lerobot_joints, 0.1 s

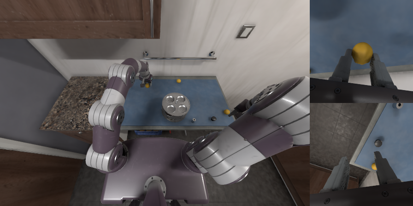R joints 54 -14 36 106 0 47 0, 242 -441 1133, 5 -7 -100, 81 59 0, 50. L joints -12 45 20 61 3 40 -12, 609 58 1006, 23 -9 -97, 37 93 0, 37. Torso joints 785. Base. Head 0 57. Camera 12 -1 1647, 54 0 -84, 0 -100 0
{"right_j1.pos": 54.2, "right_j2.pos": -13.7, "right_j3.pos": 36.2, "right_j4.pos": 105.7, "right_j5.pos": 0.0, "right_j6.pos": 46.6, "right_j7.pos": -0.4, "right_grip.pos": 53, "left_j1.pos": -12.5, "left_j2.pos": 44.9, "left_j3.pos": 20.3, "left_j4.pos": 61.2, "left_j5.pos": 3.3, "left_j6.pos": 39.6, "left_j7.pos": -11.8, "left_grip.pos": 39, "t1.pos": 785.2, "forward.pos": 0.0, "left.pos": 0.0, "turn_left.pos": 0.0, "pan.pos": 0.1, "tilt.pos": 57.4}

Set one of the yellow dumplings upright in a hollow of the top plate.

{"right_j1.pos": 54.3, "right_j2.pos": -13.7, "right_j3.pos": 36.2, "right_j4.pos": 105.7, "right_j5.pos": 0.0, "right_j6.pos": 46.6, "right_j7.pos": -0.5, "right_grip.pos": 53, "left_j1.pos": -17.8, "left_j2.pos": 42.6, "left_j3.pos": 19.8, "left_j4.pos": 62.1, "left_j5.pos": 4.9, "left_j6.pos": 42.3, "left_j7.pos": -18.0, "left_grip.pos": 39, "t1.pos": 785.3, "forward.pos": 0.0, "left.pos": 0.0, "turn_left.pos": 0.0, "pan.pos": 0.3, "tilt.pos": 57.4}
